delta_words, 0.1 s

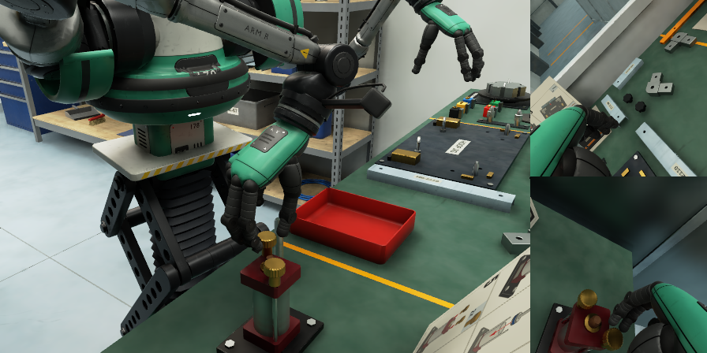R -2 289 486, 1 100 0, -82 0 -57, 31, tips 15 24 124, 24 69 125, 7 70 125, -10 41 66, -21 39 60. L 363 177 934, 1 100 0, -66 1 75, 96, tips 15 12 123, 21 -106 124, 4 -106 125, -12 -107 122, -28 -104 102. Base. Camera 435, -1 40 92, 100 2 0

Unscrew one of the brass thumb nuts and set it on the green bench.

R right 0 close 2t500502500i499498500m500498500r500500499l500500500 B500500500
